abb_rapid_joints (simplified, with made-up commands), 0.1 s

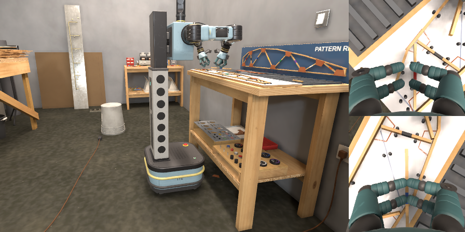R joints 92 0 -96 75 -72 71 -138, 415 147 888, -16 30 -94, 87 50 1, 0, tips 19 -6 109, 19 7 109, -19 7 109, -19 -7 109. L joints 97 103 -101 133 -89 65 -104, 384 325 886, 30 -27 -91, -67 -74 0, 7, tips 19 12 109, 19 -12 109, -19 -12 109, -19 12 109. Torso joints 622. Base. Camera -357 -1500 998, 23 93 -28, 97 -24 0
T_ROB_R: MoveAbsJ [92.5,-0.4,-95.6,75.1,-72.0,71.0,-137.9], v10, fine, tool0;
T_ROB_R: g_MoveTo 0.0;
T_ROB_R: Set_thumb [18.6,-6.2,108.7];
T_ROB_R: Set_index [18.6,6.7,108.9];
T_ROB_R: Set_middle [-18.6,6.8,108.8];
T_ROB_R: Set_ring [-18.6,-6.7,108.8];
T_ROB_L: MoveAbsJ [97.4,102.9,-101.3,132.6,-88.7,64.6,-103.7], v10, fine, tool0;
T_ROB_L: g_MoveTo 7.4;
T_ROB_L: Set_thumb [18.6,11.9,109.3];
T_ROB_L: Set_index [18.6,-11.7,109.0];
T_ROB_L: Set_middle [-18.6,-11.7,108.9];
T_ROB_L: Set_ring [-18.6,11.7,109.0];
Set_torso [622.4];
Set_base [0.0,0.0,0.0];

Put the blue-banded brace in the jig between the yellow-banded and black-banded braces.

T_ROB_R: MoveAbsJ [91.6,-4.9,-95.1,77.3,-71.1,72.8,-143.7], v300, fine, tool0;
T_ROB_R: Set_thumb [18.6,-4.7,107.8];
T_ROB_R: Set_index [18.6,4.9,107.8];
T_ROB_R: Set_middle [-18.6,4.8,107.7];
T_ROB_R: Set_ring [-18.6,-4.7,107.7];
T_ROB_L: MoveAbsJ [97.3,103.3,-101.5,131.7,-88.1,64.0,-105.2], v40, fine, tool0;
T_ROB_L: g_MoveTo 7.8;
T_ROB_L: Set_thumb [18.6,12.0,109.3];
T_ROB_L: Set_index [18.6,-11.4,108.6];
T_ROB_L: Set_middle [-18.6,-11.8,108.9];
T_ROB_L: Set_ring [-18.6,11.8,108.9];
Set_torso [623.7];
Set_base [0.0,-0.1,0.0];
